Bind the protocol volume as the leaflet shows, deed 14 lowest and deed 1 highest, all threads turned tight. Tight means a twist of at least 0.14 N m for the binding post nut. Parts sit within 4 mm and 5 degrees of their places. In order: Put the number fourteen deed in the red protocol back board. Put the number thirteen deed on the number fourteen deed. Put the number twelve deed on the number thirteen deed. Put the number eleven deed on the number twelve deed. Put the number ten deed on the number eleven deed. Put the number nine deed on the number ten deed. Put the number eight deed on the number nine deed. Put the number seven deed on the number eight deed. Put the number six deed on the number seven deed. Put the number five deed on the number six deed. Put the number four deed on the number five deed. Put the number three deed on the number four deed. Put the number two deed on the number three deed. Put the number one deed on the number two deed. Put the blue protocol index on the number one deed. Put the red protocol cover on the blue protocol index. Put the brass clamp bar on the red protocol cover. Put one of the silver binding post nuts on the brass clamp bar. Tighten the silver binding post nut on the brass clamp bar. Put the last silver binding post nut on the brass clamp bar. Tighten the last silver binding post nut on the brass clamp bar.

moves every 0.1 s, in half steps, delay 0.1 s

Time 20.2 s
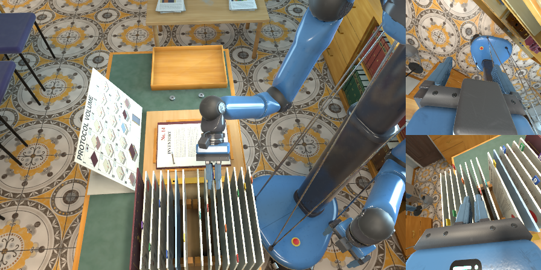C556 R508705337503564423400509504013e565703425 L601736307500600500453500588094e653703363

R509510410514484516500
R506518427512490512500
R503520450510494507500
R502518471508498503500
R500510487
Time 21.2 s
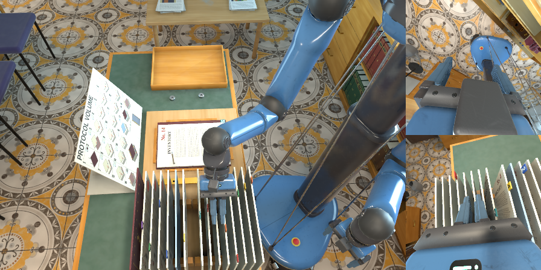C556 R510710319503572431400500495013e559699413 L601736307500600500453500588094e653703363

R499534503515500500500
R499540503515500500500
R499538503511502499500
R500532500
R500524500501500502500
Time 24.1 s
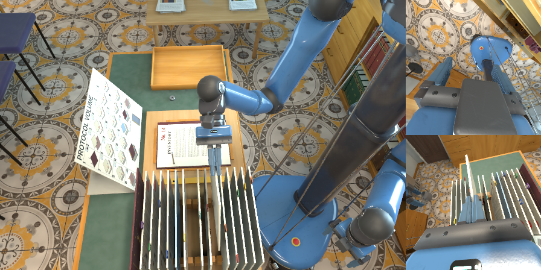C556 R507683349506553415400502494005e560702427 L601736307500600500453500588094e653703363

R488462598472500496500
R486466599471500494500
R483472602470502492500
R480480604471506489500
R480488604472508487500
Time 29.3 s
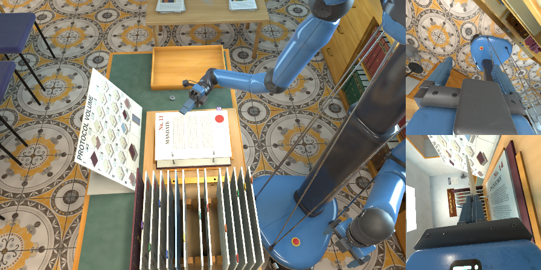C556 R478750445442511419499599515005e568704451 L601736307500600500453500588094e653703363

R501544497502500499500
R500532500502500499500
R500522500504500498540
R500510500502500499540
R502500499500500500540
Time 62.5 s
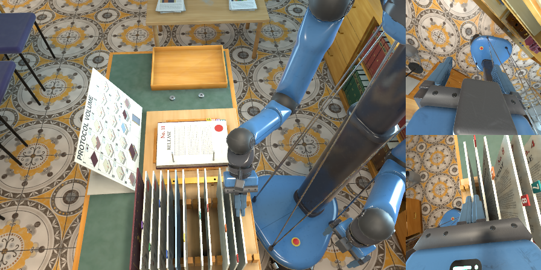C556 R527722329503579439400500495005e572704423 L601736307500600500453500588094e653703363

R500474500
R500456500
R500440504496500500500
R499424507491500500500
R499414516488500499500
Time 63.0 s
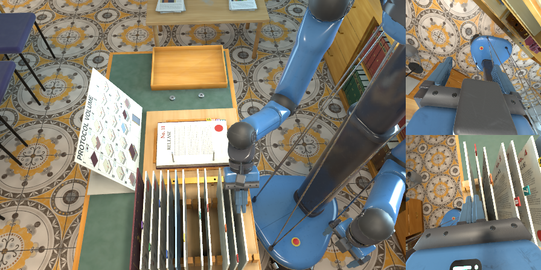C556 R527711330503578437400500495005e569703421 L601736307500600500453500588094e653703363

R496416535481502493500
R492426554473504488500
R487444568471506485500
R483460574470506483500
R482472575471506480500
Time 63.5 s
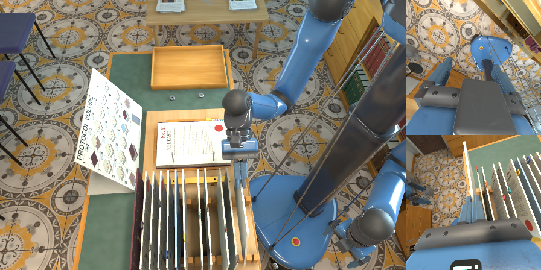C556 R525692343507562422400509498005e571705429 L601736307500600500453500588094e653703363

R482478576470508478500
R481482577472510478500
R476484577474510477500
R475488580474512477500
R475492580474512477500
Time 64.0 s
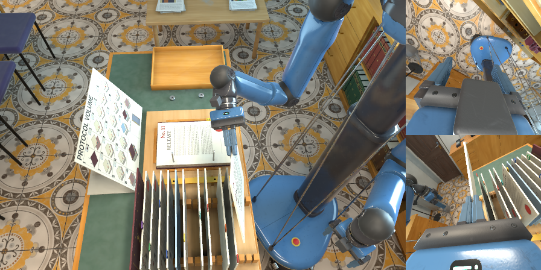C556 R519686364511536407404529500005e579706438 L601736307500600500453500588094e653703363

R473496581476514476500
R473498581477514473500
R473502581478516472500
R472504579481516473500
R474508578483518473500
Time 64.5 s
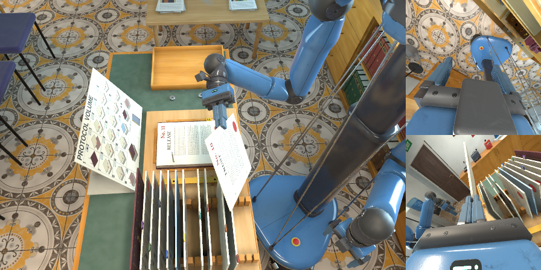C556 R512686387503514401415552504005e584707439 L601736307500600500453500588094e653703363

R473512576482518471500
R474518573482518471500
R474522572484518470500
R475526571488520468500
R475532569488520470500
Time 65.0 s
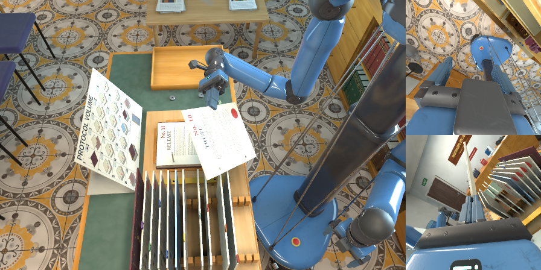C556 R505689406490500401430571507005e585707439 L601736307500600500453500588094e653703363

R475538565488520470500
R474544563490520469500
R472550559492522468500
R471556557492522468500
R472562555493522470500
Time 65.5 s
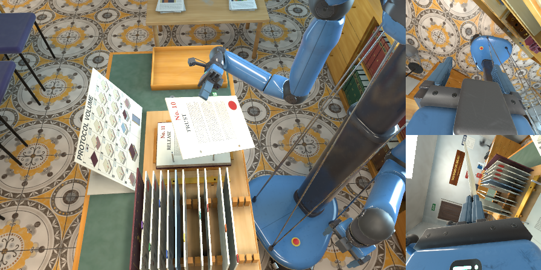C556 R497702426467498405458590512005e584707439 L601736307500600500453500588094e653703363

R471566553495522469500
R472570550495524469500
R473572547496524471500
R475574542495520474500
R479574536496516478500
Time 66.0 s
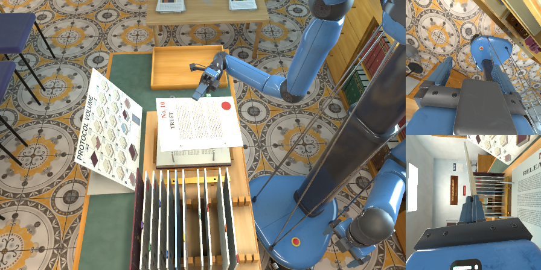C556 R490721440448505415487598514005e582706441 L601736307500600500453500588094e653703363

R485566525497512484500
R491554515498508490500
R496540506497504495500
R499526503
R502510499
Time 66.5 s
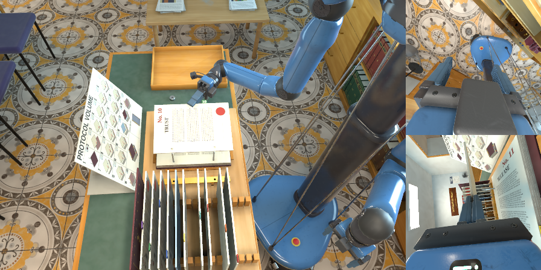C556 R487737445442510419499599512005e579706444 L601736307500600500453500588094e653703363

R502500499
hold
R500498500
hold
R500502500
R500506500
R500510500
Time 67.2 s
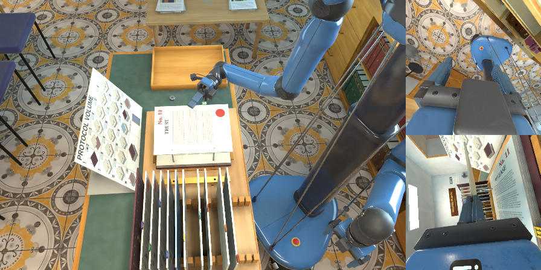C556 R487738445442510419499599513005e579706444 L601736307500600500453500588094e653703363

R500512500
R500512500
R500512500
hold
R503502501
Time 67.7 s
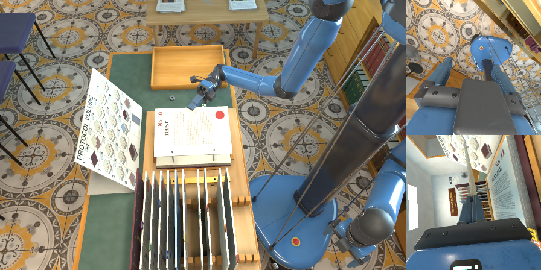C556 R486742445442510419499599513005e577706445 L601736307500600500453500588094e653703363

hold
R500498500
hold
hold
R502510499
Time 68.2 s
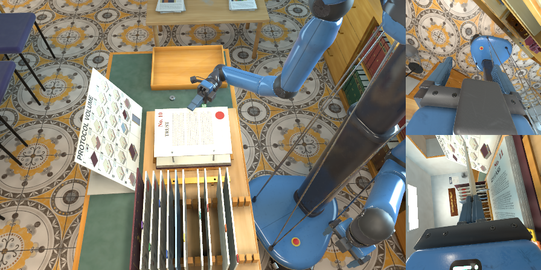C556 R486742445442510419499599513005e577706445 L601736307500600500453500588094e653703363

R502524499
R500536500
R500542500
R500544500
R500540500500500500500
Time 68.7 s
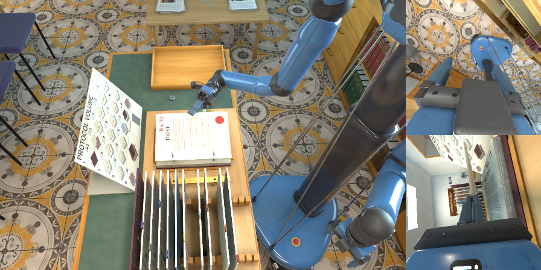C556 R487752445442510419499599512005e573705449 L601736307500600500453500588094e653703363

R500528500
R502518499502500499525
R502508499
hold
hold
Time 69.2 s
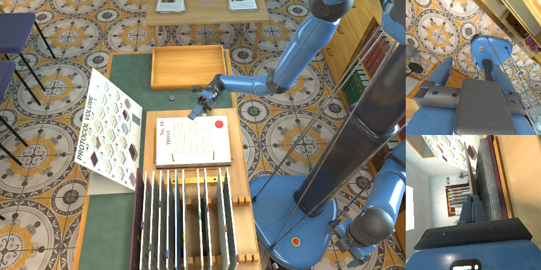C556 R487757445442511419499599514005e571705450 L601736307500600500453500588094e653703363

R500498500
hold
hold
hold
R501498511
R500498524
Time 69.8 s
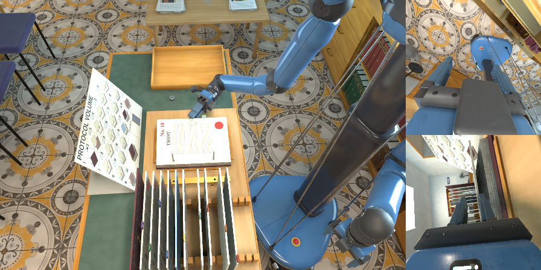C556 R487757445442511419499599514030e571705451 L601736307500600500453500588094e653703363

R498500534
R496496535
R496476520503496503500
R495456498508492507483
R493448470511486515500
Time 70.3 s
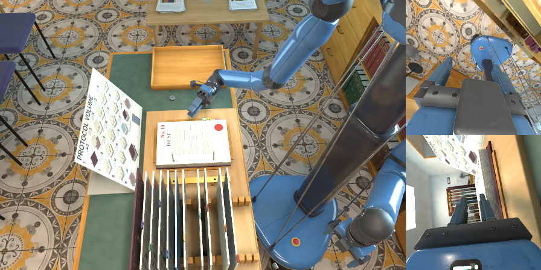C556 R486753452443511418497599515030e569704453 L601736308500600500453500588094e653703363

R491446447516480519500
R489450437517478523500
R487452433518478525500
R487456433517478523500
R487456433517476523500
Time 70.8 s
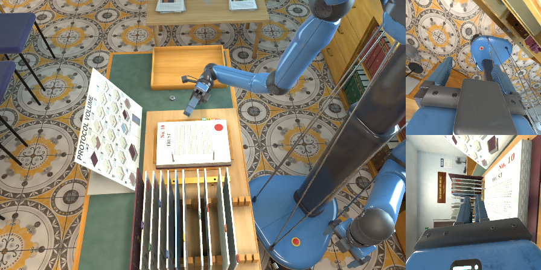C556 R483740437457515411474592528013e571705447 L601736307500600500453500588094e653703363

R488458431518476525500
R490458430518478525500
R490460430517478523500
R487462429517478523500
R486462427517478523500
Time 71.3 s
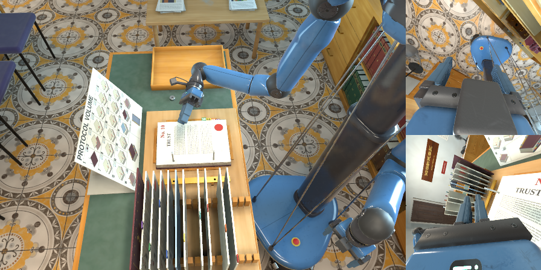C556 R479728417473524407448578535013e569705444 L601736307500600500453500588094e653703363

R486462427517478523500
R488464426517476523500
R489466424517476523500
R487466420516478526500
R486468418516478526500
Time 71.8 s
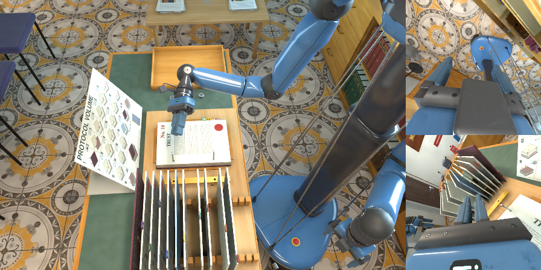C556 R476719396487536407425558532013e561703441 L601736307500600500453500588094e653703363

R487470415517478523500
R487472414517478523500
R487474409517478523500
R487474405517478523500
R488476402517478523500
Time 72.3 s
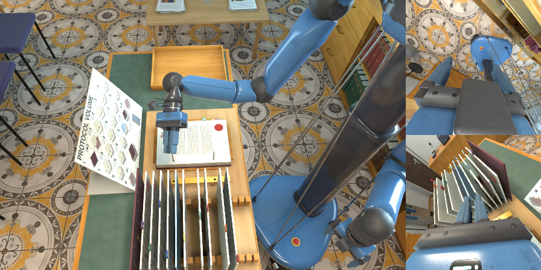C556 R472711371497549413408533522013e549699433 L601736307500600500453500588094e653703363

R490480401517478523500
R489482399515478524500
R489484399515480522500
R489490399516482519500
R492498400516484519500
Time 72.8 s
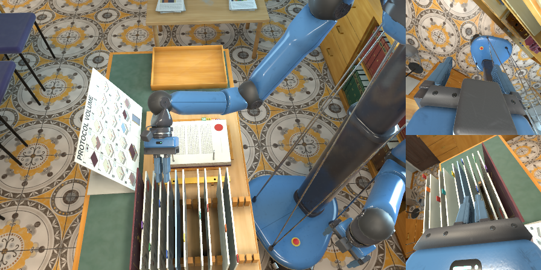C556 R469706343503562422401511505013e537690417 L601736307500600500453500588094e653703363

R492506411514486516500
R495514427513490509500
R497518451510496507500
R500518471506498504500
R499510489
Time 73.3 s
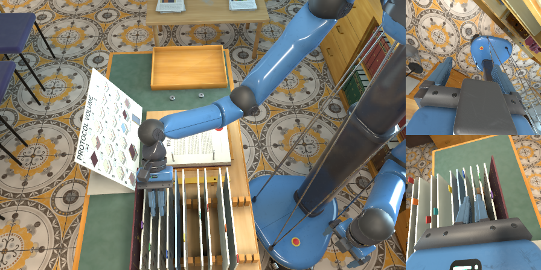C556 R467709323503571430400500495013e532681406 L601736307500600500453500588094e653703363

hold
hold
R501500502
R501504502502500499500
R501520502509500500500
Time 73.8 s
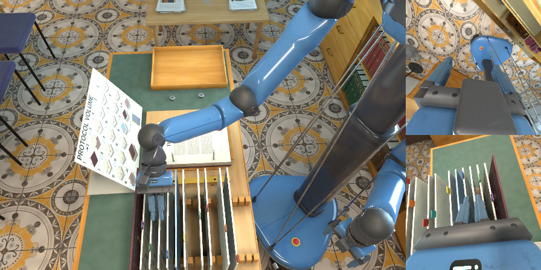C556 R467710322503572431400500495013e532681405 L601736307500600500453500588094e653703363

R502534504514500502500
R502540504513500500500
R501538502511500499500
R500532500
R500524500
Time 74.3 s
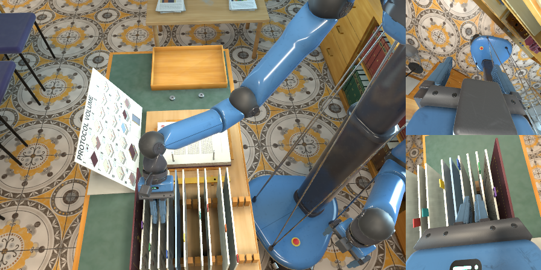C556 R467720323504579438400500495013e531680403 L601736307500600500453500588094e653703363

R501512502
hold
hold
R500500500501500502487
hold
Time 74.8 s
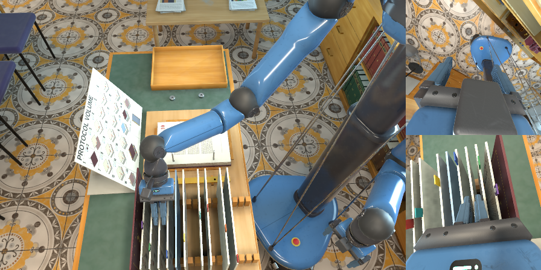C556 R467722323503579438400500495013e532680404 L601736307500600500453500588094e653703363

hold
hold
hold
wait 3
R500488500
R500474500
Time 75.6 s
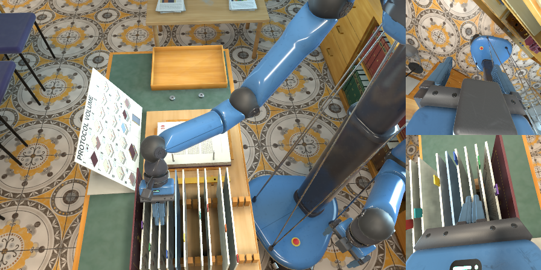C556 R467722323503579439400500495005e532681403 L601736307500600500453500588094e653703363

R500456500497500499500
R500440504
R500424509494500501500
R500414515489500501500
R498408529486500498500
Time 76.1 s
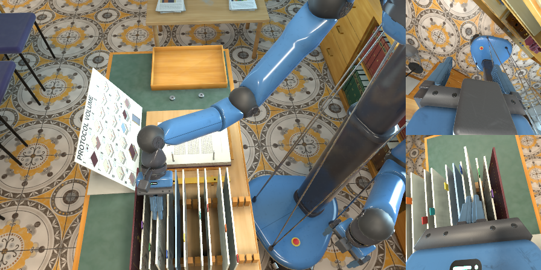C556 R467707324503577436400500495005e531680405 L601736307500600500453500588094e653703363

R493406543482498495500
R488410554481498493500
R485416562483498492500
R483420567483498492500
R482422570482500490500
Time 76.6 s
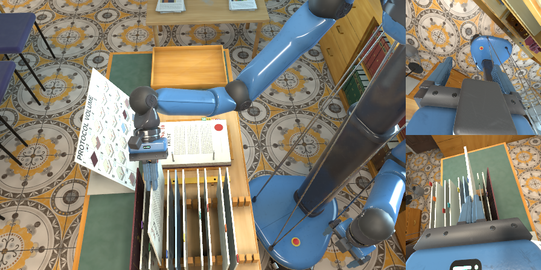C556 R464682338507566425400504494005e525679413 L601736307500600500453500588094e653703363

R479426574484504490500
R477434579484506490500
R475444584482510489500
R473452590483514486500
R475466593482518484500
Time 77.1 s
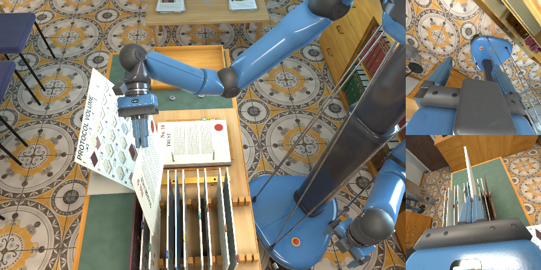C556 R458665360508552415401514499005e519677426 L601736307500600500453500588094e653703363

R479480593481520482500
R488498589482522480500
R494510582484524479500
R500524572484524479500
R505532568485524478500
